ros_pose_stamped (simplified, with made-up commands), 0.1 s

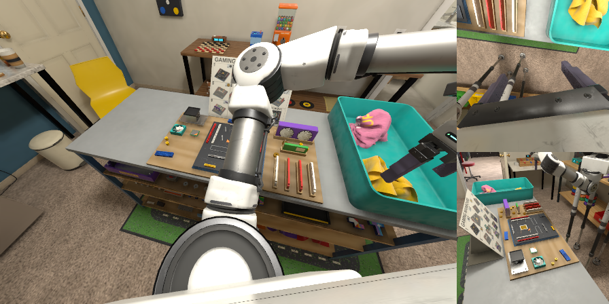R 361 -402 1109, 0 0 -100, 0 -100 0, 110. Base. Camera 243 -9 1370, 63 -7 -77, -11 -99 0
pose: {position: {x: 0.3610, y: -0.4022, z: 1.1088}, orientation: {x: -1.000, y: 0.000, z: -0.002, w: 0.000}}
gripper: {position: 0.1100}
base: {forward: 0.0000, left: 0.0000, turn_left: 0.000}

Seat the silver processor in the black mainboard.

pose: {position: {x: 0.3631, y: -0.4019, z: 1.1079}, orientation: {x: -1.000, y: 0.000, z: 0.000, w: 0.000}}
base: {forward: 0.0272, left: 0.0056, turn_left: 0.001}
